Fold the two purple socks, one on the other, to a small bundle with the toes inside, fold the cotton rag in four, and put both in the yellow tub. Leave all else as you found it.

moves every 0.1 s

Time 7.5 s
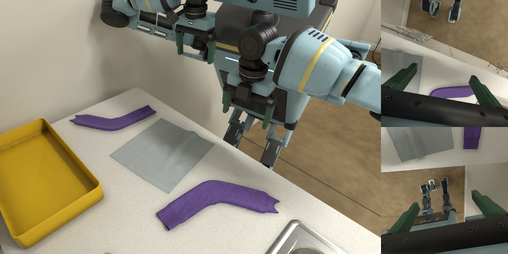C539 R504588443499600500420499560110e438557474 L539609386500600500581500441110e600565341

hold
B500501499
B501505496
B502509491
B502514487
B503518483
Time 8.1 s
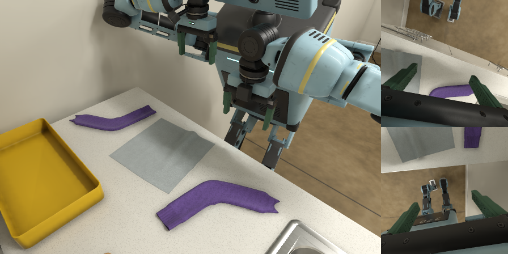C539 R506588442499600500421499562110e441557474 L539609385500600500579500439110e599565338

B504522479
B504526475
B505529472
B506531470
B506533468
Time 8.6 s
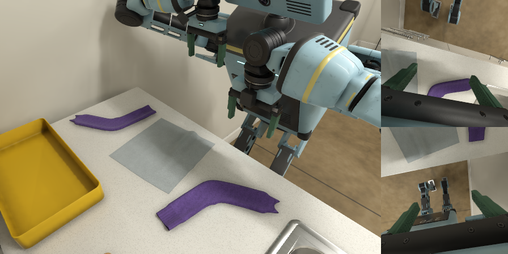C539 R514588438499600500428499569110e452557476 L541609377500600500573500432110e596565325

B506535467
B507537465
B507537464
B507536465
B507536466
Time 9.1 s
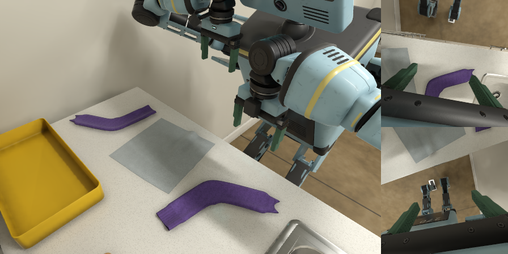C539 R523588430499600500438499578110e467557477 L542609367500600500563500423110e589565308

B507535466
B506533468
B505531470
B505528473
B504525476
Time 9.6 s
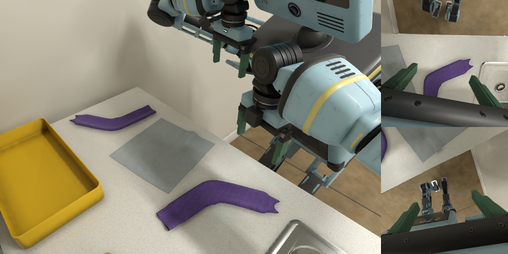C539 R530588423499600501447499585110e480557476 L541609358500600500554500416110e581565294

B504521480
B503517484
B502513487
B501509491
hold
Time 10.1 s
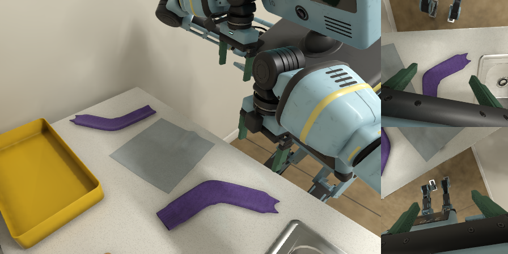C539 R533588419499600501452499588110e486557475 L541609353500600500548500413110e577565287

hold
hold
hold
hold
hold
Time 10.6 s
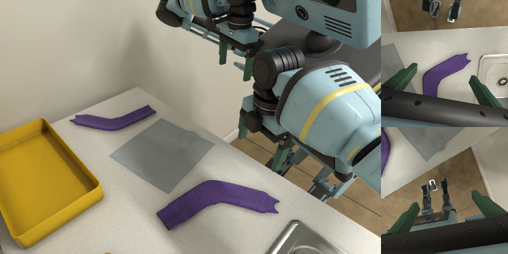C539 R533588419499600501452499588110e486557475 L541609354500600500548500413110e577565287

R500496500e495509488 L500496500e495509500
R501488501e489517473 L500487500e489518501
R501481500500500501500e490515467 L500480500500500501500e489516504
R500477500e498500480 L500476500e492508505
R500478500e502487496 L501478500e493505507
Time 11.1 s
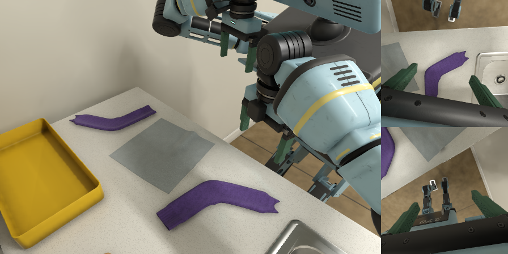C539 R534580419498600500452499588110e483561464 L541600353499600500548501413110e573570289

R500483501e504484504 L500483500e495505507
R499491500500500499500e502491505 L499492500500500499500e495510507
R498499499 L499500500e496513504
hold
L500500500
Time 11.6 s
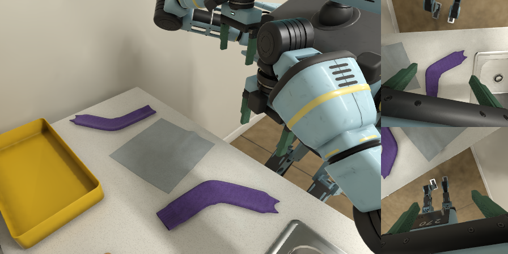C539 R533576419500600500452500588110e484558466 L540597353500600500549500413110e571575291

hold
hold
R486509504501511500489e501500523 L505500490e512494490
R471519507501522500474e503501547 L510500479e525488481
R463525510500528500500e508501558 L513499472e535485476
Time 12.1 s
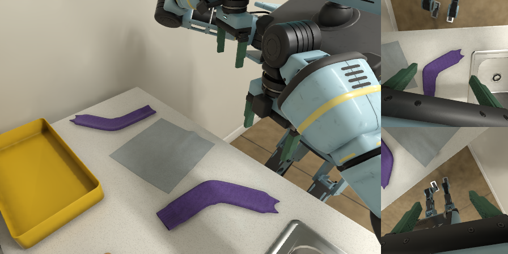C539 R527580421500600501467499595093e485558476 L543597349500600500548500413110e576572287

R459527511499531500476e512499558 L514499469e540482477
R457528512499532501500e514501551 L515500468e543481479
R456528512500533501484e512508540 L515500468e543484482
R456529511500533500500e509515530 L514499468e541487486
R456529511499533500488 L514499468e539491489
